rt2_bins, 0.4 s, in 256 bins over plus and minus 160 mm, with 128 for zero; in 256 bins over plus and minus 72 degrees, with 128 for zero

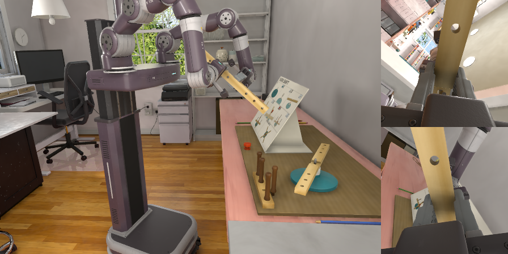R 413 0 374, 1 100 0, 64 0 77, 29. L 466 8 331, 0 -100 0, 64 0 77, 29. Base. Camera 753 -991 472, -42 86 -30, 90 43 -4

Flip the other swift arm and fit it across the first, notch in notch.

0 128 128 128 128 128 128 198 128 128 128 128 128 128 198 132 86 155
